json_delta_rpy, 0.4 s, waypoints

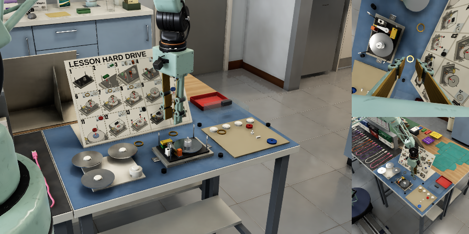R 823 274 73, 0 0 -100, 14 99 0, 40. Base. Camera -110 -517 665, 69 57 -44, 64 -77 0

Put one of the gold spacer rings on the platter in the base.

{"arm": {"position": {"x": 1.2, "y": -0.7, "z": -54.6}, "rotation": {"roll": 0.1, "pitch": 0.0, "yaw": 0.0}}, "base": {"forward": 0.1, "left": -0.1, "turn_left": 0.0}}
